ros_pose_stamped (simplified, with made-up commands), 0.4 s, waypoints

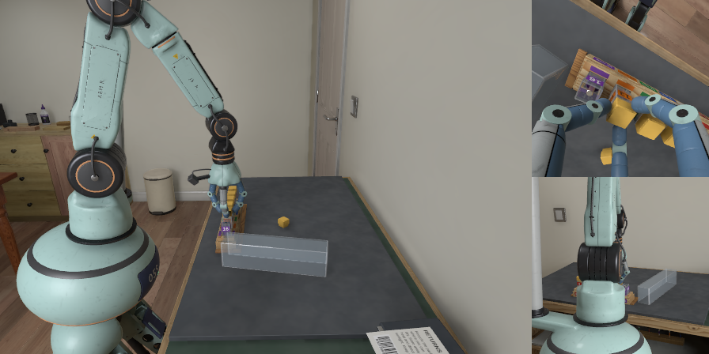R 265 96 101, 0 3 -100, 2 100 3, 29, tips 0 -20 146, 20 11 146, -21 11 146. Base. Camera 383 -762 529, -1 93 -36, 100 0 -2
pose: {position: {x: 0.2653, y: 0.0963, z: 0.1010}, orientation: {x: 0.009, y: 1.000, z: 0.017, w: 0.000}}
gripper: {position: 0.0287}
thumb: {thumb_x: 0.0000, thumb_y: -0.0203, thumb_z: 0.1455}
index: {index_x: 0.0204, index_y: 0.0113, index_z: 0.1459}
middle: {middle_x: -0.0208, middle_y: 0.0108, middle_z: 0.1462}
base: {forward: 0.0000, left: 0.0000, turn_left: 0.000}

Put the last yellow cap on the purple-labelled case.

pose: {position: {x: 0.2657, y: 0.0963, z: 0.1075}, orientation: {x: 0.006, y: 1.000, z: 0.012, w: 0.001}}
gripper: {position: 0.0407}
thumb: {thumb_x: 0.0000, thumb_y: -0.0280, thumb_z: 0.1467}
index: {index_x: 0.0250, index_y: 0.0148, index_z: 0.1459}
middle: {middle_x: -0.0253, middle_y: 0.0144, middle_z: 0.1462}
base: {forward: 0.0001, left: -0.0005, turn_left: 0.000}
